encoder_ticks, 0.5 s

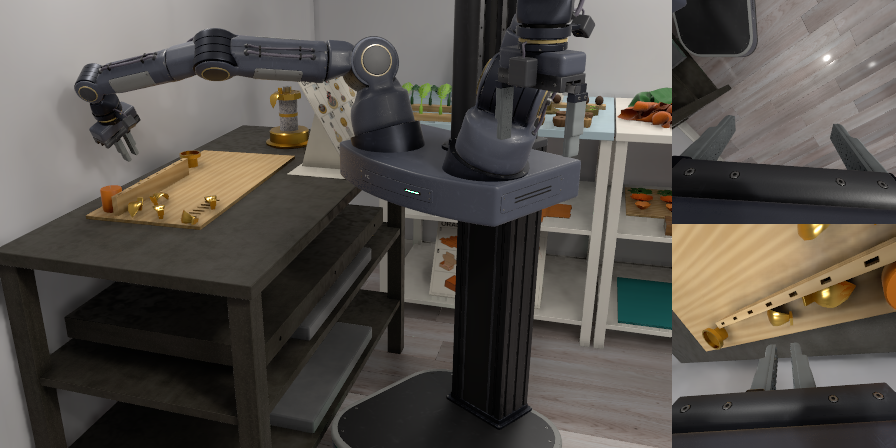R joints 23 75 -73 32 25 80 30, 454 -664 116, -40 -30 -87, 87 16 -46, 15. L joints 25 -3 -5 103 -18 71 -31, 311 439 328, 0 0 -100, 9 100 0, 110. Torso joints 585. Base. Camera 1130 1044 581, -57 -74 -35, -79 62 -3
2313,2896,1222,2414,2330,2957,2385,15,2338,2016,1988,3215,1838,2854,1692,110,585,0,0,2048

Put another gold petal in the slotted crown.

2319,2910,1228,2420,2332,2938,2390,15,2337,2016,1988,3214,1838,2854,1692,110,585,0,0,2048
